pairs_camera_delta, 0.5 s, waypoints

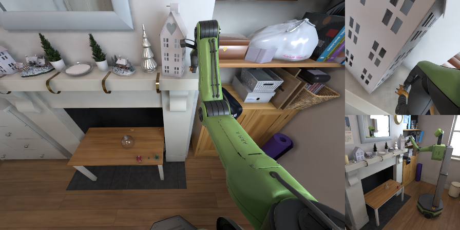R 106 -227 641, 0 70 71, 3 -71 70, 3, tips 17 34 106, 18 58 107, 6 44 64, -10 42 57. Base. Head -14 45. Camera 1064, 0 -71 -70

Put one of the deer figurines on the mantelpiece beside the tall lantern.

position x=-2 y=+17 z=+22 rotation rx=+0.2 ry=+0.0 rz=+0.1 grip=-2 thumb thumb_x=+0 thumb_y=+3 thumb_z=-1 index index_x=+0 index_y=-4 index_z=-2 middle middle_x=+0 middle_y=+0 middle_z=+0 ring ring_x=+0 ring_y=+0 ring_z=+0 | base forward=+0 left=+0 turn_left=+0.0 | head pan=+0.1 tilt=-0.1
